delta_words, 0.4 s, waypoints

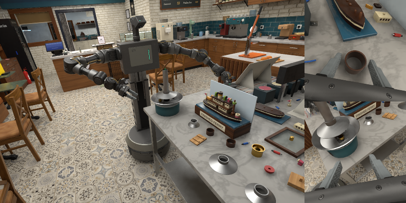R -173 498 1108, 82 57 -6, -7 0 -100, 66. L 655 656 1312, 1 58 -82, -100 0 -1, 65. Base. Camera 680, -4 44 89, 100 9 0

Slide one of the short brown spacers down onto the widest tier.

R left 1 L away 1 tipaway 0 close 20 B500500500
